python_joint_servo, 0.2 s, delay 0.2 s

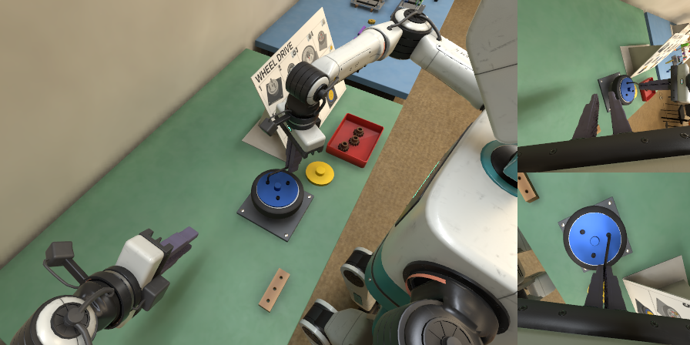R joints 96 12 -88 96 -85 92 15, 409 8 127, 2 -1 -100, 94 -35 2, 4. L joints 93 93 -83 105 -48 74 16, 411 329 212, 24 -69 -69, 0 -71 71, 20. Torso joints 334. Base. Camera 173 391 730, 39 -42 -82, -74 -68 0
right.servo_j([1.679, 0.210, -1.544, 1.682, -1.477, 1.613, 0.265])
right.gripper.move(0.004)
left.servo_j([1.619, 1.620, -1.455, 1.838, -0.833, 1.291, 0.281])
left.gripper.move(0.020)
torso.move(0.334)
base.move(0.000, 0.000, 0.000)

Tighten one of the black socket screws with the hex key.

right.servo_j([1.690, 0.159, -1.547, 1.713, -1.446, 1.597, 0.777])
right.gripper.move(0.000)
left.servo_j([1.619, 1.622, -1.456, 1.839, -0.832, 1.291, 0.279])
